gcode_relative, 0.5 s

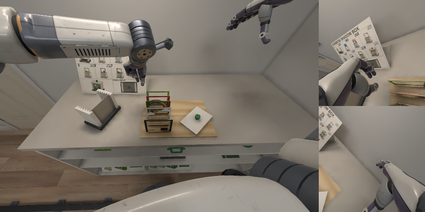R 479 -441 346, 0 0 -100, 100 0 0, 96, tips 15 -37 106, 21 130 107, 4 130 108, -12 131 104, -31 125 84. L 551 -48 179, 0 0 -100, -97 -24 0, 21, tips 15 -29 125, 24 -64 125, 6 -65 125, -10 -40 66, -22 -39 59. Base. Camera 125 -21 471, 64 -18 -75, -26 -96 0

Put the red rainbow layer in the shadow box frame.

T2 G91 G1 X-0.5 Y-0.2 Z-0.4 A0.1 B0.1 C0.0 S20.7
M100 (base) 26.8 110.4 -16.7
